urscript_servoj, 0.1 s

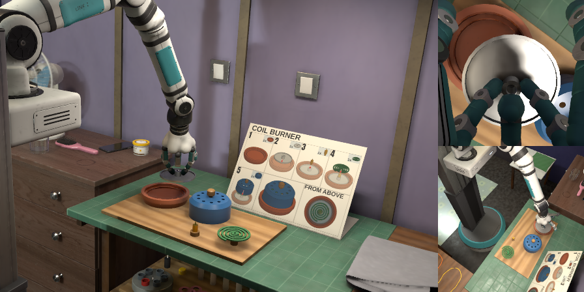R joints 8 64 85 -150 -20 -99, 700 -45 134, 26 13 -96, -40 -89 -23, 70, tips 0 -90 147, 86 -28 147, 11 14 151, 13 -17 93, -15 -6 151. Torso joints 893. Camera -657 -825 693, 87 41 -29, 44 -89 7
servoj([0.1369, 1.1146, 1.4769, -2.6259, -0.3479, -1.7278])
rq_move(142)
set_thumb([0.000, -0.090, 0.147])
set_index([0.086, -0.028, 0.147])
set_middle([0.011, 0.014, 0.151])
set_ring([0.013, -0.017, 0.093])
set_little([-0.015, -0.006, 0.151])
set_torso([0.893])

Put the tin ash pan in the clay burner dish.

servoj([0.0821, 1.1800, 1.4281, -2.5855, -0.3384, -1.7640])
rq_move(166)
set_index([0.085, -0.028, 0.147])
set_middle([0.006, 0.009, 0.148])
set_little([-0.010, -0.003, 0.148])
